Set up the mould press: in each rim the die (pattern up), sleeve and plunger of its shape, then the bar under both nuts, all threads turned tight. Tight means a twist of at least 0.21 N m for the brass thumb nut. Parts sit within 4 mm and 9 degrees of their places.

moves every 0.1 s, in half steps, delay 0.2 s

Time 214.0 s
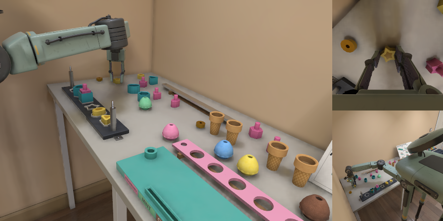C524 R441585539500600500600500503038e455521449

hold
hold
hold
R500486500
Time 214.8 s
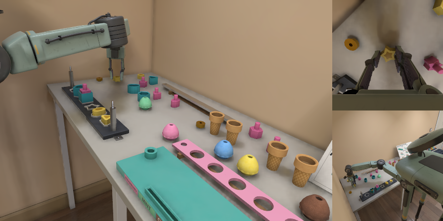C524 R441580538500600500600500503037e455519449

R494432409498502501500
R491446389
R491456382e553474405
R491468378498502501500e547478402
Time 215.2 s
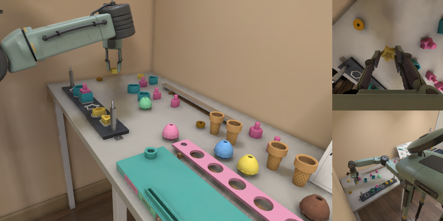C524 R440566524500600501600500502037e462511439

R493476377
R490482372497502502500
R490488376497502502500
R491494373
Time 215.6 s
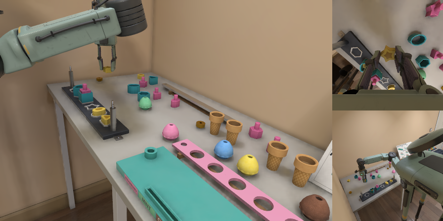C524 R438560498501600502600499501037e472505417

R491500371497502502500
R490510372
R490522380498502501500
R492540394498502501500
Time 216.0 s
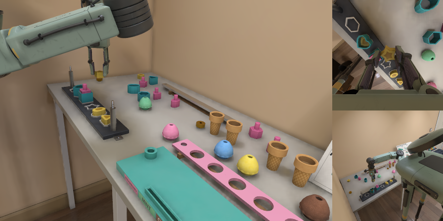C524 R436559472500600501600500500037e477502394

R494556416
R496562448
R498558475e508534479
R498544489
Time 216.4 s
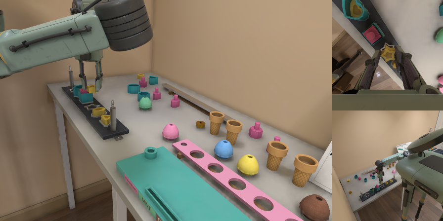C524 R434568451500600501600500499037e478506373

R498528497500502500500
R500514500
hold
hold
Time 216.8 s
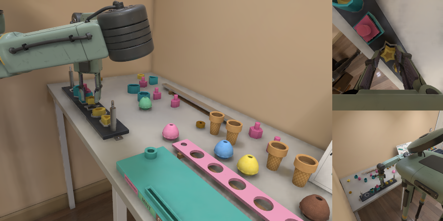C524 R434576449500600500600500498037e479511371

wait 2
R500508500
R499518498
R499522498
R500518500
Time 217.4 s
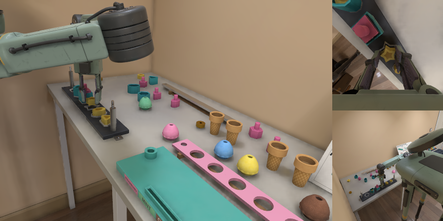C524 R434578449500600500600500498037e479512371

hold
hold
hold
R500500500500500500511
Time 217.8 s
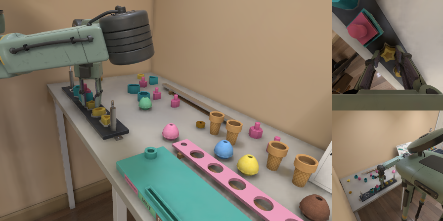C524 R434581449500600500600500498037e479513371

hold
hold
hold
hold
hold
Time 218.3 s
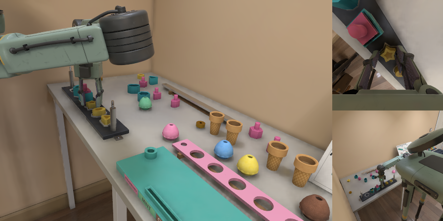C524 R434581449500600500600500498048e479513371

R500492500
R500478500
R502458503500498500521
R505436508
R517426530500498500500
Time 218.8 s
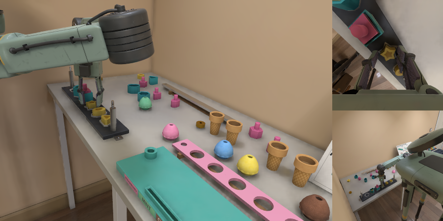C524 R434579449500600500600500498048e479512371

R533432560500496500500
R547448586498492501500
R555468602498490501500
R561484611500490500500
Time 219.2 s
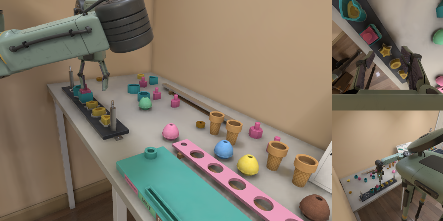C524 R438565456500600501600500500070e478506374

R562498612502490499500
R563510614502490499500
R563522614502490499500
R558530603501490497500
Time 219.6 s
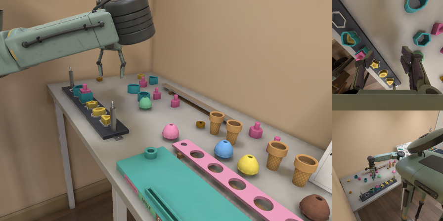C524 R450560478499600500600501507069e478506392

R555536598502490496500
R542544577
R529550553503496498500
R518548529
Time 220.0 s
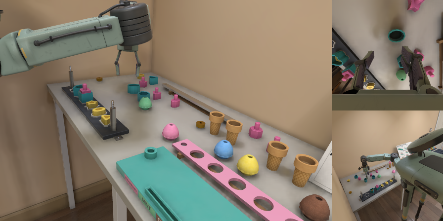C524 R462565500499600499599501515069e476511411

R506536510502498499500
R501522502
hold
hold
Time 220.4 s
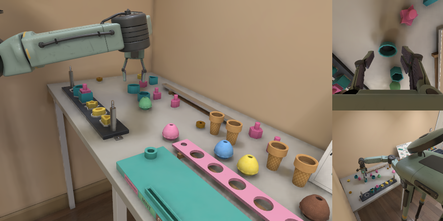C524 R466574507499600500599501517069e475516417

hold
hold
hold
R500516500
R500532500
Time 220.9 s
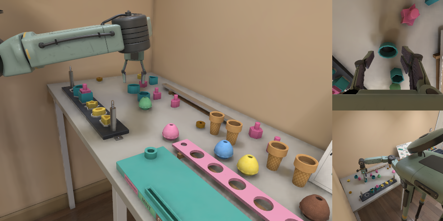C524 R466576507499600500599501517069e475516417

R502536499
R500526500
R500516500
hold
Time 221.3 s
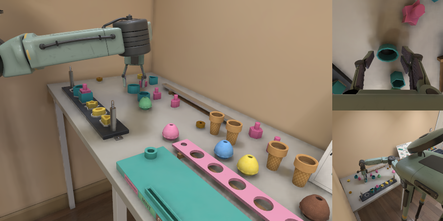C524 R466581507499600500599501517069e476519417

R500502500
R500500500500500500460
R500502500500500500460
R500502500500500500460
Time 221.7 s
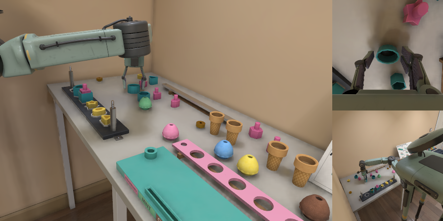C524 R466583507499600500599501517069e476520417

R500500500500500500460
R500500500500500500460
R500500500500500500490
R500500500500500500490
